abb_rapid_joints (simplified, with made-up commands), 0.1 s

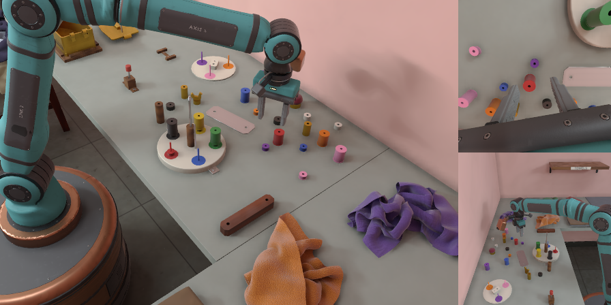R joints 36 14 88 0 78 -67, 655 -439 105, -1 0 -100, -50 86 0, 52. Base. Camera 28 -1089 817, 44 58 -69, 82 -58 3
MoveAbsJ [36.4,14.3,88.0,-0.3,77.7,-66.6], v10, fine, tool0;
g_MoveTo 52.4;
Set_base [0.0,0.0,0.0];

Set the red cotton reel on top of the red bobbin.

MoveAbsJ [35.3,17.1,87.5,0.0,75.1,-63.8], v300, fine, tool0;
Set_base [0.0,-0.1,0.0];
